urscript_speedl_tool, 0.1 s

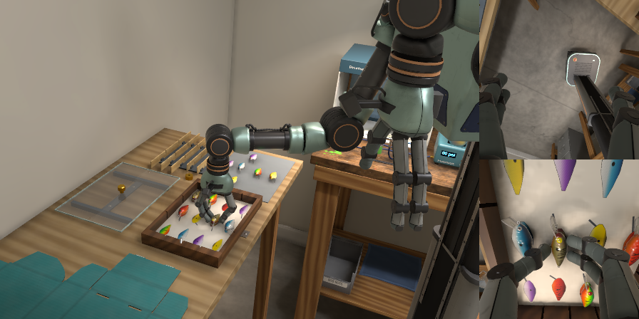R -18 741 1067, 0 100 0, -95 0 30, 19, tips 0 -19 146, 12 18 147, -12 17 147. L 214 303 528, 0 100 0, -9 0 100, 126, tips 0 75 145, 12 -74 147, -12 -74 147. Base. Camera 763, 3 46 89, 100 -7 0

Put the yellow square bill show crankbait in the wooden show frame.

speedl(in_tool([0.000, -0.001, -0.040, 0.00, 0.00, 0.00]), a=5) # right
rq_move(215) # right
set_thumb([0.000, 0.000, 0.000]) # right
set_index([0.000, 0.000, 0.000]) # right
set_middle([0.000, 0.000, 0.000]) # right
speedl(in_tool([0.000, 0.000, 0.000, 0.00, 0.00, 0.00]), a=5) # left
rq_move(0) # left
set_thumb([0.000, 0.000, 0.000]) # left
set_index([0.000, 0.000, 0.000]) # left
set_middle([0.000, 0.000, 0.000]) # left
set_base([0.000, 0.000, 0.00])
